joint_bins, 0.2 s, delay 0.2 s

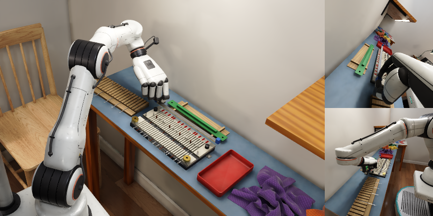R joints -37 36 74 -78 125 89, 587 213 46, -1 -15 -99, -5 -99 15, 0, tips 24 51 154, 26 81 156, 9 64 89, -14 60 80, -31 59 72. Torso joints 339. Base. Camera -182 -648 936, 53 57 -62, 77 -63 8

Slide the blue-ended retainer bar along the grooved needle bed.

129 128 130 132 123 132 1 128 128 128 128 128 128 128 128 128 128 128 128 128 128 128 128 128 128 128
